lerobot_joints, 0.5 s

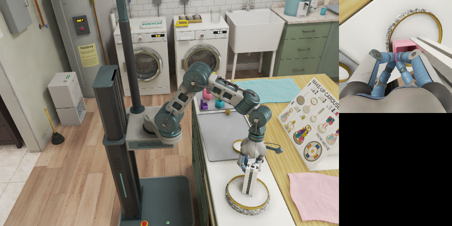R joints 64 -41 23 99 18 58 125, 460 -364 86, -9 -14 -99, -96 -26 12, 4, tips 0 -12 157, 13 0 157, 0 12 157, -9 0 157. Torso joints 583. Base. Camera 147 -1126 961, -1 81 -59, 100 -3 -5
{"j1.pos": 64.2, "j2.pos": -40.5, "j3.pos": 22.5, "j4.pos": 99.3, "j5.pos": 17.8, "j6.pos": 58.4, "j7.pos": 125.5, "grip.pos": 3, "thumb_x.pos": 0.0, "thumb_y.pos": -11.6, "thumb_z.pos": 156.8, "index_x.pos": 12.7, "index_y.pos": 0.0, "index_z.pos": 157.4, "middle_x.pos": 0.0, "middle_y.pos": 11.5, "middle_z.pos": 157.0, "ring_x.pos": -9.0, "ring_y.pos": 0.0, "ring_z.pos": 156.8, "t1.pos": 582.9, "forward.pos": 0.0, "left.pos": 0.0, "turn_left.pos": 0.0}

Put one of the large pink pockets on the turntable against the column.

{"j1.pos": 62.4, "j2.pos": -38.1, "j3.pos": 25.0, "j4.pos": 96.5, "j5.pos": 17.7, "j6.pos": 59.4, "j7.pos": 132.8, "grip.pos": 2, "thumb_x.pos": 0.0, "thumb_y.pos": -12.7, "thumb_z.pos": 156.8, "index_x.pos": 13.8, "index_y.pos": 0.0, "index_z.pos": 157.4, "middle_x.pos": 0.0, "middle_y.pos": 12.6, "middle_z.pos": 157.0, "ring_x.pos": -10.2, "ring_y.pos": 0.0, "ring_z.pos": 156.8, "t1.pos": 582.9, "forward.pos": 0.0, "left.pos": 0.0, "turn_left.pos": 0.0}
